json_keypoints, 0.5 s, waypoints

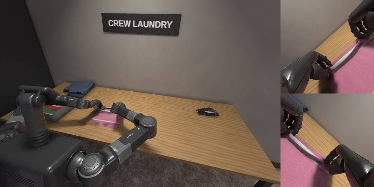R 660 -64 31, 30 8 -95, 92 23 31, 0, tips 14 45 122, 17 57 125, 4 57 125, -13 51 122, -28 53 109. L 643 115 31, 31 -3 -95, -94 11 -31, 0, tips 16 -48 122, 28 -55 125, 3 -55 126, -13 -49 122, -28 -51 109. Base. Camera -155 -466 733, 84 22 -50, 27 -96 2
{"right": {"points": [624.6, -72.8, 145.6, 651.2, -66.0, 28.3, 669.6, -61.4, 34.5], "thumb": [13.9, 45.0, 121.6], "index": [17.0, 57.1, 125.4], "middle": [4.2, 56.7, 124.6], "ring": [-12.6, 50.8, 121.6], "little": [-28.0, 52.8, 109.2]}, "left": {"points": [605.6, 118.8, 145.1, 633.3, 116.0, 28.0, 652.1, 113.8, 34.2], "thumb": [16.4, -47.7, 121.5], "index": [28.2, -55.3, 125.4], "middle": [3.5, -55.3, 125.6], "ring": [-12.6, -49.5, 121.8], "little": [-27.5, -51.4, 109.0]}, "base": [0.0, 0.0, 0.000]}

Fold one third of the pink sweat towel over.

{"right": {"points": [624.6, -72.8, 143.5, 651.3, -66.0, 26.3, 669.7, -61.4, 32.5], "thumb": [19.1, 70.1, 108.4], "index": [19.9, 36.2, 116.4], "middle": [4.9, 48.0, 121.1], "ring": [-12.6, 51.6, 121.6]}, "left": {"points": [606.0, 120.1, 143.9, 633.5, 117.3, 26.7, 652.3, 115.1, 32.9], "thumb": [19.6, -70.7, 107.1], "index": [19.8, -38.1, 117.2], "middle": [4.5, -45.0, 120.7], "ring": [-12.6, -49.4, 121.8], "little": [-27.3, -53.0, 109.0]}, "base": [0.0, -0.1, 0.000]}
